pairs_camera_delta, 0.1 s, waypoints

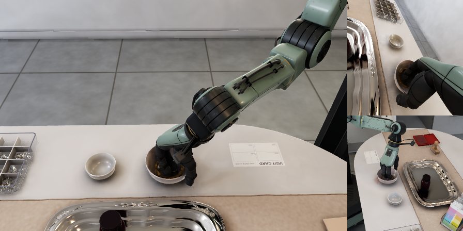R 15 144 784, 14 82 56, -67 -34 66, 48, tips 19 22 149, 30 89 150, 8 90 150, -13 48 80. Camera 674, 0 -73 -68

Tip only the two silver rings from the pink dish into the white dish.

position x=+0 y=+2 z=+1 rotation rx=+0.2 ry=-0.5 rz=-0.5 grip=-1 thumb thumb_x=+0 thumb_y=+0 thumb_z=+0 index index_x=+0 index_y=+0 index_z=+0 middle middle_x=+0 middle_y=+0 middle_z=+0 ring ring_x=+0 ring_y=+0 ring_z=-1
